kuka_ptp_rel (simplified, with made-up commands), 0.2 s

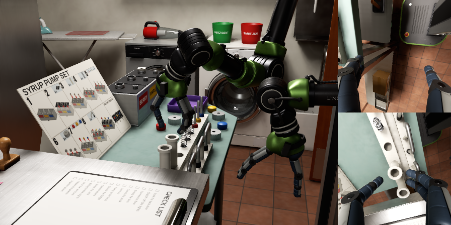R joints -57 18 99 -39 -101 -118, 403 157 955, 0 0 -100, -95 31 0, 50, tips 0 -33 145, 12 33 147, -12 33 147. L joints -4 -53 138 1 -110 3, 130 219 846, 25 0 -97, -97 3 -25, 126, tips 0 75 145, 12 -74 147, -12 -74 147. Torso joints 661. Base. Camera 181 1076 1340, 23 -91 -34, -97 -24 -1

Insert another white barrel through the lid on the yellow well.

R: PTP_REL {A1 -0.02, A2 -1.18, A3 -1.62, A4 -0.05, A5 2.21, A6 2.31}
R: GRIP(49.9)
L: PTP_REL {A1 -0.09, A2 0.00, A3 0.01, A4 0.04, A5 -0.01, A6 0.10}
